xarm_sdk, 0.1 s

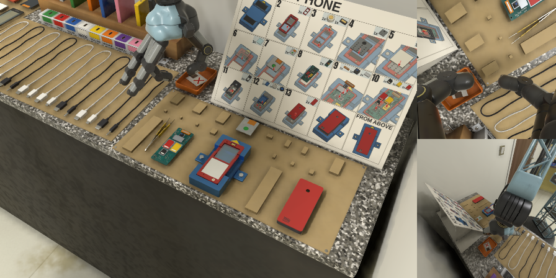R 764 322 71, 1 -23 -97, -100 -4 0, 35, tips 0 -30 158, 30 123 159, 0 28 160, -30 125 157. Base. Camera 537 -428 673, 26 64 -72, 93 -37 0
arm.set_servo_cartesian([764.2, 322.4, 70.9, 179.8, -13.1, -87.4])
arm.set_gripper_position(195)
arm.move_thumb(0.0, -30.5, 158.0)
arm.move_index(30.3, 122.7, 158.8)
arm.move_middle(0.0, 27.9, 160.0)
arm.move_ring(-30.3, 124.8, 156.9)
base.move(0.0, 0.0, 0.0)

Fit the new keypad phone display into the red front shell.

arm.set_servo_cartesian([765.9, 290.7, 72.6, 179.1, -10.7, -96.7])
arm.set_gripper_position(197)
arm.move_thumb(0.0, -30.6, 158.1)
arm.move_index(30.3, 125.0, 157.3)
arm.move_middle(0.0, 27.7, 159.9)
arm.move_ring(-30.3, 124.6, 157.1)
